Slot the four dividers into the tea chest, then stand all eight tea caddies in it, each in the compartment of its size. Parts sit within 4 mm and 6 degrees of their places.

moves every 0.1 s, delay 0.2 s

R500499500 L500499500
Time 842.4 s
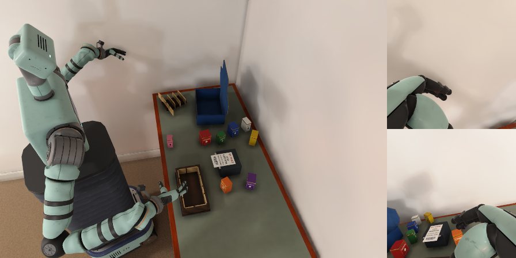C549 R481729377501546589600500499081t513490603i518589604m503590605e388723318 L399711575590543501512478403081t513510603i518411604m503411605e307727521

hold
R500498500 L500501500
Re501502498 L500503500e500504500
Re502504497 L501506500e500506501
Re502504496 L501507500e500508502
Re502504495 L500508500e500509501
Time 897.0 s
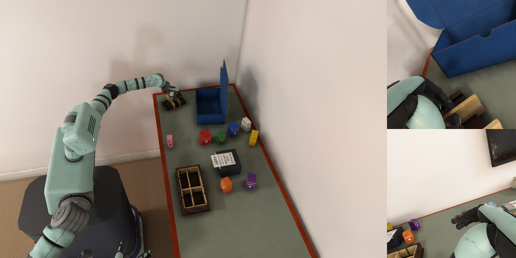C549 R453729316526546585595500470081t513490603i518589604m503590605e354745275 L474790567515596477415500448000t515469590i516456592m506464555e381743533

R499498500t500502501i500498501m500497500 L499498500t503483489i504516488
R499495505500498499500t500505501i500495501m500495500 L499491500m500499499
R500491511499495497500m500495500 L499483499t502485491i503514490
R501485520498490494500t500506500i500495500m500495500 L499475499t501489493i502511493m500499499
R501479529498486493500t500502500i500498500m500499500 L499469499t501492495i502508495m500500499
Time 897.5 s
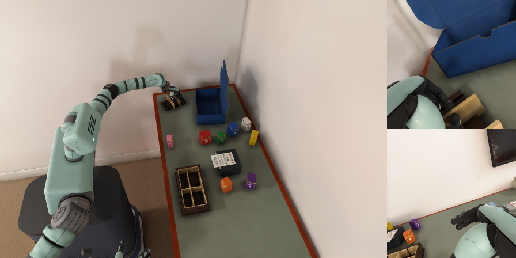C549 R453728317526546585596499471081t513492604i518586605m503587605e355745275 L474789567515596477415500448000t515469590i516456592m506463553e381742533

R502476533498485492500t500509501i500495501m500497500 L500462499t501492496
R502475535499484491500t500501500i500499500 L499455499501501499500
R501475536500484491500t500506501i500497500 L498451498
R501474536500484491500t500498500i500501500 L497449498501500499500
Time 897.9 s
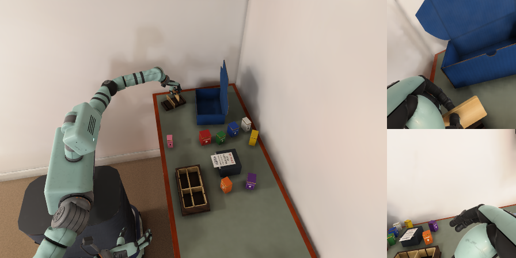C549 R453720329514547587599489490072t513498605i518581606m503583605e366743270 L474776567515596477415500448000t514469590i516456592m506462552e381736534

R502475535501483490500i500501500 L497448498502500498500
R502475535502483490500 L497448497
R501475534502485491500 L497449496501500498500
R501477531502486492500 L497454496501500498500
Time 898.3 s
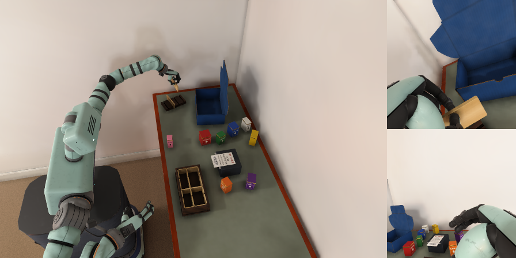C549 R454709346498547588596475516069t513500605i518581606m503581605e385737265 L473754566516596479414504449000t514469590i516456592m506462552e380727534

R500483524502489494500 L497465498501500499500
R500489514502494496500 L498477499
R500494506502497498500 L498489499
hold
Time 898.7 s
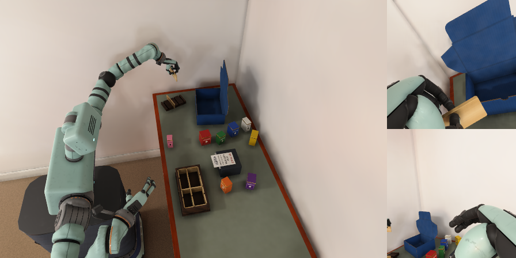C549 R454700359484546587587464535070t513499605i518581606m503581605e401730266 L473735565519596481414506449000t514469590i516456592m506462552e382721533

L499498499
R498499499
hold
Le497493500
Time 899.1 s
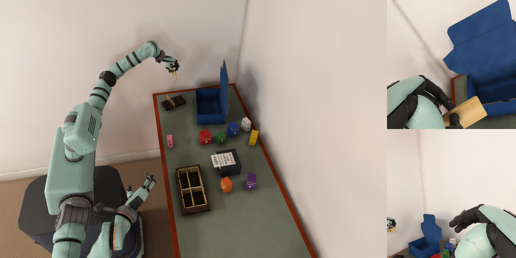C549 R455699361483545588585462536070t513499605i518581606m503581605e403729266 L473733565518596481414506449000t514469590i516456592m506462552e383720533

Re500499500 Le495484498
Le494476497
Lt502491495m500500501e496483497
Lt502492496e498488497
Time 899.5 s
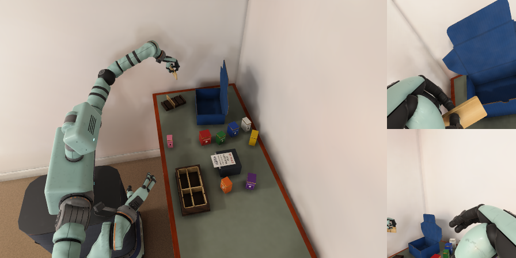C549 R455699361483545588585462536070t513499605i518581606m503581605e403729266 L473733565518596481414506449000t514469590i516456592m506462552e382717533

hold
Le499491497
hold
Lt502491495e500491497
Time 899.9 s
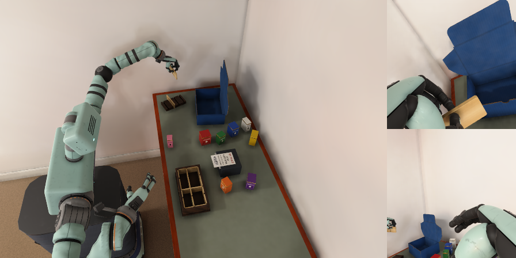C549 R455699361483545588585462536070t513499605i518581606m503581605e403729266 L473733565518596481414506449000t515469590i516456592m506462553e380711531

Lt502492496
Le501491497
hold
Lt502491495e502492497
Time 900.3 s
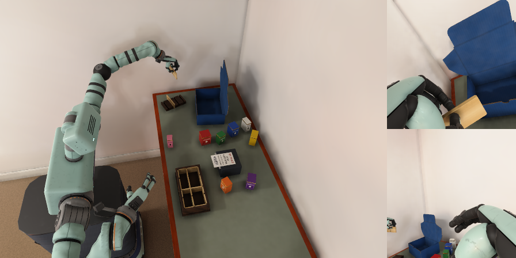C549 R454699361483545588585462536070t513499605i518581606m503581605e403729266 L473733565519596481414506449000t515469590i516456592m506462553e379707531

Lt502492496e502490496
hold
hold
hold
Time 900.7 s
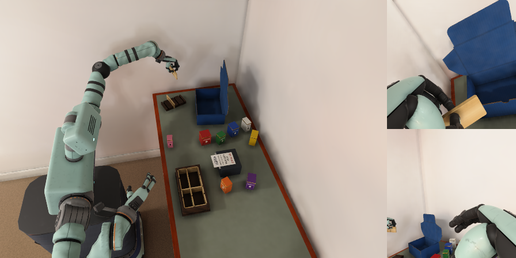C549 R455699361483545588585462536070t513499605i518581606m503581605e403729266 L473732565519596481414506449000t515469590i516456592m506462553e379703529

B501499497
B505494485
B511486469
B516479454
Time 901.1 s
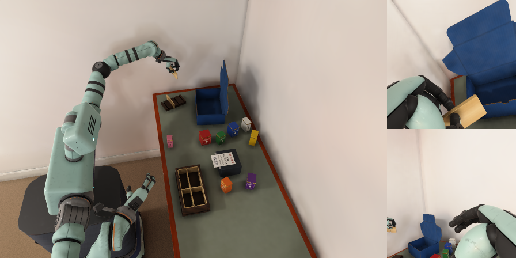C549 R454699360484545588585462535070t513499605i518581606m503581605e402729266 L474733564519596480414506449000t515469590i516456592m506462553e380703529

B520474443
L501497496501500500500 B522472436
B522471435
B520473440
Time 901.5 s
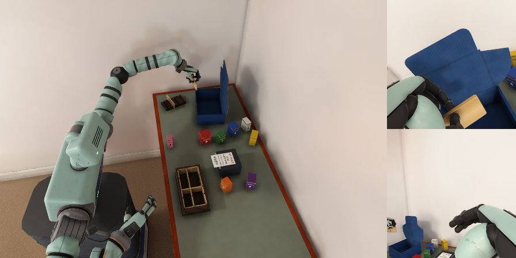C549 R458699337497545589590462522070t513499605i518581606m503581605e393729254 L509733535515596478407506463000t515469590i516456592m506462553e406703517

B518477448
L496498501 B514483460
B508490477
R498497504499500500500
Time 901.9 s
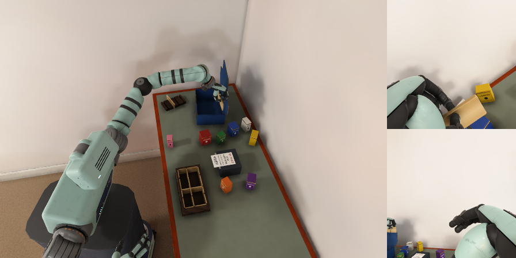C549 R456699310513545589592462506070t513499605i518581606m503581605e377729239 L541732496511597476402506480000t515469590i516456592m506462553e438703496

hold
hold
hold
hold
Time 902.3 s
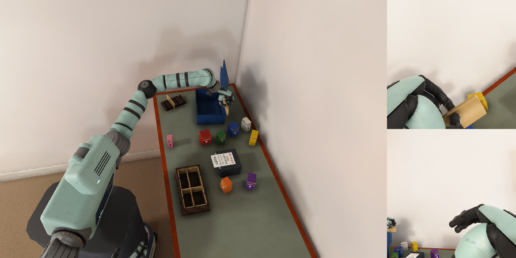C549 R455699307515546588592462504070t513499605i518581606m503581605e373729236 L544733491511596476402507482000t515469590i516456592m506462553e444703491

hold
hold
hold
hold
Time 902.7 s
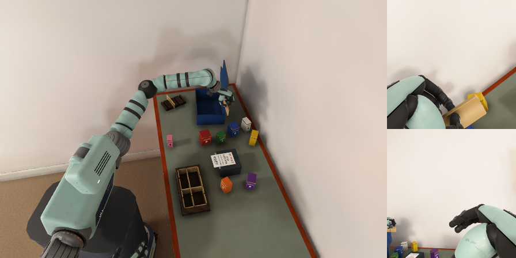C549 R456699307515545588592462504070t513499605i518581606m503581605e373728237 L545733491511596476402506482000t515469590i516456592m506462553e445703491

R499499500
R500501497499500499500 L499499498501501500500
R501507493498500497500 L498500495502503501500
R504516490496499495500 L497501491504506502500
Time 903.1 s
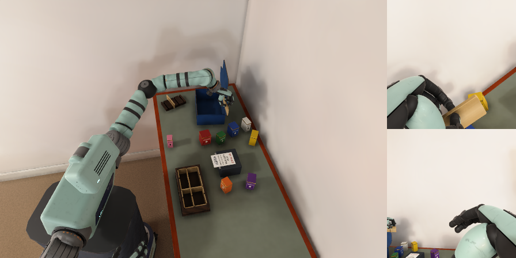C549 R456699307515546588592462504070t513499605i518581606m503581605e373728237 L545733491511596476402507483000t515469590i516456592m506462553e444703491

R509528489493497491500 L497504486507510503500
R515536494491494489500 L496506483508513503500
R518535506490491489500e522515497 L496507481509515504500
R518529519490489490500e530510495 L496506481509516504500t502491495
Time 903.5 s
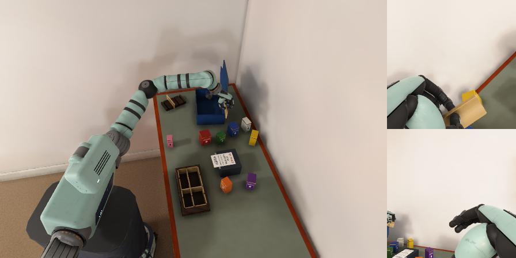C549 R459709303517551585587453511070t513499605i518581606m503581605e373734237 L544735487505598483400504495000t515469590i516456592m506462553e445703490

R516523527490488490500e537506496 L494506482509516504500t502492496i502507496
R513518532490488490500e541504498 L494506483509516504500
R510513535490488491500e542498499 L494506483508516503500t501491495i500509494
R508510536490488491500 L493506484508515503500t502492496
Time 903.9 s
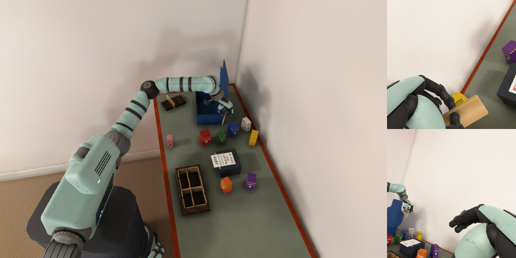C549 R467723312512560579575443533070t513499605i518581606m503581605e386740235 L542739479496600497402497519000t516469590i519456592m506462553e448702489

R505508536490488490500 L493505485509515504500t502492495
R503506536489488490500 L493505485508516504500t503490494i500510493
R501505536489488490500 L493505485508516503500t502492496i500507496
R498504536490489490500 L492505485508516503500
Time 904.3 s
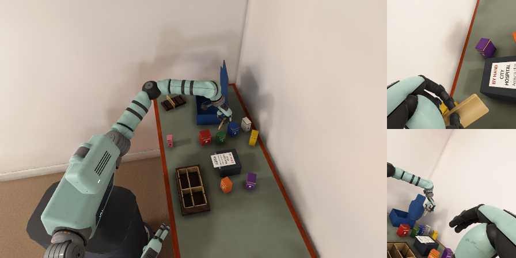C549 R471728328507570571558440555070t513499605i518581606m503581605e404737235 L539742472492599512410488541000t515469590i517456592m506462553e450702488

R496503534490489490500 L492505486508516503500
R495503533490489489500 L492504486508517503500
R494503532490489489500 L492504486507517504500
R493502531489490489500 L493504488507516504500
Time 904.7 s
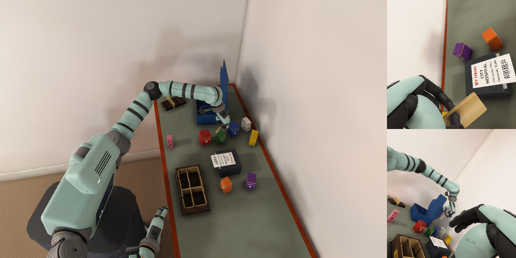C549 R471731343507580560537443573070t513499605i518581606m503581605e423735240 L537745467492596527423477560000t516469590i516456592m506462553e452702486

R492502530489490489500 L493504488507516503500e508496493
R491503529490490488500 L492504488507517503500
R490504527490490488500 L492503488507517503500
R490504525490491488500 L492503488507516503500
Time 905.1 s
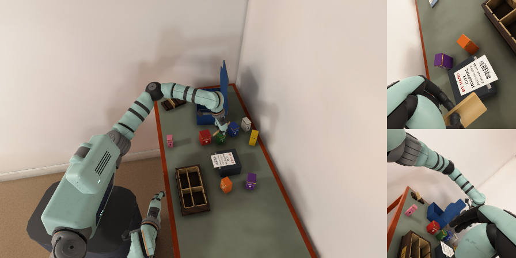C549 R468734357512587547515452586070t513499605i518581606m503581605e439732249 L534747461496592539443466574000t516469590i516456592m506462553e454701484

R490504524490491488500 L492503489507516503500
R489505523490491488500 L492503489506517503500
R489505521490491488500 L492503489506517504500
R489505520490491488500 L492503489506517504500
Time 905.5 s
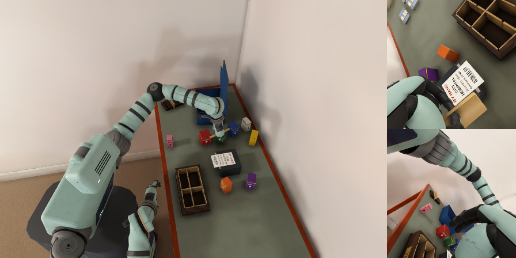C549 R465736368523591535493465594070t513499605i518581606m503581605e452727260 L531750457503587549465455582000t516469590i516456592m506462553e456700483

R489506518490491487500 L492502490506517503500
R489506517490492487500 L492502490506517503500
R489506515490492488500 L492502490506516503500
R491506512492493489500 L493502490506516503500
